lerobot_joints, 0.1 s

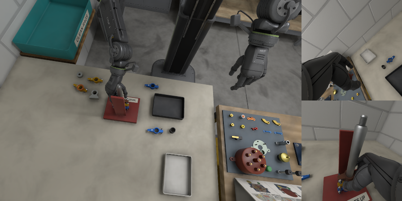R joints 30 59 -57 86 19 -33 104, 564 -361 117, 32 38 -87, 77 -64 0, 26, tips 13 13 104, 13 66 105, 5 37 62, -8 34 55, -18 33 50. L joints 115 15 -120 102 69 -62 96, 544 1 360, 0 0 -100, -100 0 0, 26, tips 12 -13 105, 13 -65 105, 5 -37 62, -9 -34 56, -18 -33 50. Torso joints 859. Base. Camera 823 -266 748, -40 5 -91, -11 99 11
{"right_j1.pos": 29.6, "right_j2.pos": 58.6, "right_j3.pos": -57.3, "right_j4.pos": 86.3, "right_j5.pos": 19.4, "right_j6.pos": -32.8, "right_j7.pos": 103.9, "right_grip.pos": 32, "right_thumb_x.pos": 12.6, "right_thumb_y.pos": 13.0, "right_thumb_z.pos": 104.3, "right_index_x.pos": 13.0, "right_index_y.pos": 65.9, "right_index_z.pos": 105.1, "right_middle_x.pos": 5.2, "right_middle_y.pos": 36.8, "right_middle_z.pos": 62.4, "right_ring_x.pos": -8.4, "right_ring_y.pos": 33.7, "right_ring_z.pos": 55.5, "right_little_x.pos": -18.3, "right_little_y.pos": 33.1, "right_little_z.pos": 50.1, "left_j1.pos": 114.8, "left_j2.pos": 15.3, "left_j3.pos": -119.6, "left_j4.pos": 102.3, "left_j5.pos": 69.0, "left_j6.pos": -61.7, "left_j7.pos": 95.7, "left_grip.pos": 32, "left_thumb_x.pos": 12.2, "left_thumb_y.pos": -12.9, "left_thumb_z.pos": 104.5, "left_index_x.pos": 12.9, "left_index_y.pos": -65.3, "left_index_z.pos": 105.2, "left_middle_x.pos": 5.2, "left_middle_y.pos": -36.8, "left_middle_z.pos": 62.3, "left_ring_x.pos": -8.5, "left_ring_y.pos": -34.0, "left_ring_z.pos": 55.6, "left_little_x.pos": -18.0, "left_little_y.pos": -33.0, "left_little_z.pos": 49.8, "t1.pos": 859.4, "forward.pos": 0.0, "left.pos": 0.0, "turn_left.pos": 0.0}

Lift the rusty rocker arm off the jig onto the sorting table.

{"right_j1.pos": 29.5, "right_j2.pos": 58.3, "right_j3.pos": -57.2, "right_j4.pos": 86.1, "right_j5.pos": 19.1, "right_j6.pos": -32.8, "right_j7.pos": 104.0, "right_grip.pos": 31, "right_thumb_x.pos": 12.6, "right_thumb_y.pos": 14.5, "right_thumb_z.pos": 104.3, "right_index_x.pos": 13.0, "right_index_y.pos": 65.0, "right_index_z.pos": 105.1, "right_middle_x.pos": 5.2, "right_middle_y.pos": 36.8, "right_middle_z.pos": 61.7, "right_ring_x.pos": -8.4, "right_ring_y.pos": 34.0, "right_ring_z.pos": 55.3, "right_little_x.pos": -18.1, "right_little_y.pos": 33.1, "right_little_z.pos": 50.2, "left_j1.pos": 114.8, "left_j2.pos": 15.4, "left_j3.pos": -119.6, "left_j4.pos": 102.2, "left_j5.pos": 69.0, "left_j6.pos": -61.7, "left_j7.pos": 95.7, "left_grip.pos": 32, "left_thumb_x.pos": 12.2, "left_thumb_y.pos": -12.9, "left_thumb_z.pos": 104.5, "left_index_x.pos": 12.9, "left_index_y.pos": -65.4, "left_index_z.pos": 105.2, "left_middle_x.pos": 5.2, "left_middle_y.pos": -36.8, "left_middle_z.pos": 61.6, "left_ring_x.pos": -8.6, "left_ring_y.pos": -33.8, "left_ring_z.pos": 54.9, "left_little_x.pos": -17.7, "left_little_y.pos": -33.1, "left_little_z.pos": 49.8, "t1.pos": 859.4, "forward.pos": -0.1, "left.pos": 0.0, "turn_left.pos": 0.0}
